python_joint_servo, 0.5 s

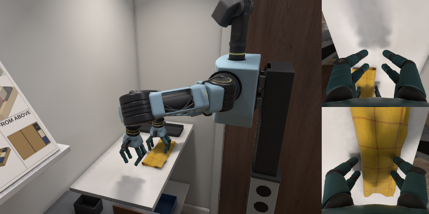R joints 26 9 -49 90 26 -101 -132, 417 -32 31, 0 0 -100, -100 -3 0, 75, tips 18 -45 131, 19 46 131, -19 45 131, -19 -45 131. L joints 93 49 -119 110 -102 63 66, 440 201 100, 7 0 -100, 100 4 7, 31, tips 18 23 131, 19 -24 131, -19 -23 131, -19 23 131. Torso joints 791. Base. Camera -37 970 702, 37 -85 -37, -92 -39 -3
right.servo_j([0.458, 0.151, -0.855, 1.568, 0.447, -1.755, -2.311])
right.gripper.move(0.075)
right.move_thumb(0.018, -0.045, 0.131)
right.move_index(0.019, 0.046, 0.131)
right.move_middle(-0.019, 0.045, 0.131)
right.move_ring(-0.019, -0.045, 0.131)
left.servo_j([1.621, 0.857, -2.069, 1.918, -1.779, 1.098, 1.159])
left.gripper.move(0.031)
left.move_thumb(0.018, 0.023, 0.131)
left.move_index(0.019, -0.024, 0.131)
left.move_middle(-0.019, -0.023, 0.131)
left.move_ring(-0.019, 0.023, 0.131)
torso.move(0.791)
base.move(0.000, 0.000, 0.000)

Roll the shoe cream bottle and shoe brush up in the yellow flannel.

right.servo_j([0.448, 0.153, -0.866, 1.541, 0.440, -1.715, -2.315])
right.gripper.move(0.059)
right.move_thumb(0.018, -0.035, 0.131)
right.move_index(0.019, 0.039, 0.131)
right.move_middle(-0.019, 0.036, 0.131)
right.move_ring(-0.019, -0.036, 0.131)
left.move_thumb(0.018, 0.024, 0.131)
left.move_middle(-0.019, -0.023, 0.132)
left.move_ring(-0.019, 0.023, 0.132)
